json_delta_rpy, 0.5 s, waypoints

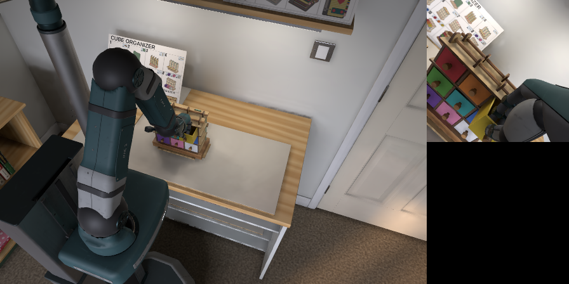R 60 479 203, 4 13 -99, -2 99 13, 0, tips 16 39 123, 22 54 125, 4 54 124. Base. Camera 409 -250 1108, -19 62 -76, 94 33 3

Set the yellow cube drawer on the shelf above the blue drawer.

{"arm": {"position": {"x": -0.9, "y": 0.2, "z": -0.5}, "rotation": {"roll": 0.1, "pitch": 0.5, "yaw": -0.7}, "grip": 0.07, "thumb": {"thumb_x": 0.0, "thumb_y": -3.5, "thumb_z": 0.1}, "index": {"index_x": 0.0, "index_y": 4.2, "index_z": 0.1}, "middle": {"middle_x": -0.9, "middle_y": 4.0, "middle_z": 0.0}}, "base": {"forward": 0.3, "left": 0.0, "turn_left": 0.0}}
